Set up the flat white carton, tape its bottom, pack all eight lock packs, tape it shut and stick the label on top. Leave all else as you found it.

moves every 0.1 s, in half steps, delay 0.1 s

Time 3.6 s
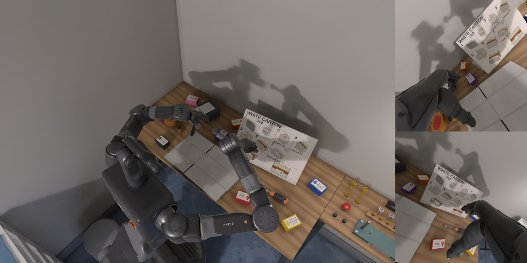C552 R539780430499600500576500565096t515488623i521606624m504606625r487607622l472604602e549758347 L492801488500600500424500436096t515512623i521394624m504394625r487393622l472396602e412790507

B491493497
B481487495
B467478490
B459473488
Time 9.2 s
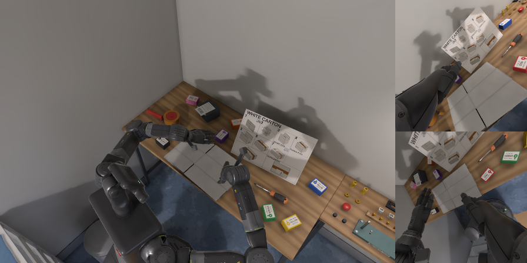C552 R501773420422517560531594514029t555604575i526640601m504653602r483645598l461621587e540768314 L489801460500600500421500439028t556396574i526360601m504347602r483355597l461379587e410789481

R486448527478550610500l499502497e500526500
R499446526472548615500e500526497
R511446525465544620500e500526497
R524450525460540624500l500503497e498528499
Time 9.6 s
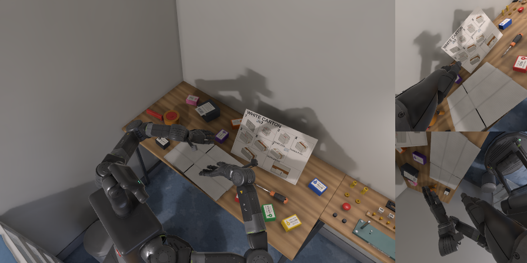C552 R501763426443483580469595498029t555604575i526640601m504653602r483645598l460621587e540771314 L489801460500600500421500439028t556396574i526360601m504347602r483355597l461379587e410790481

R534456524457536629500i501503496e498530499
R541458522456532631500l500502498
R551464522452526635500l500500499
R559468520453522638500
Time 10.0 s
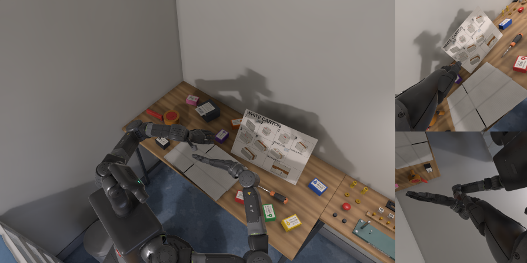C552 R511753432489481597403524494029t555604575i527640601m504653602r483645598l460624585e540777313 L489801460500600500421500439028t556396574i526359601m504347602r483355597l461379587e410790481

R568474519454516644500
R573478518456514648500
R581480521458512655500l499502498
R582486527461514654500
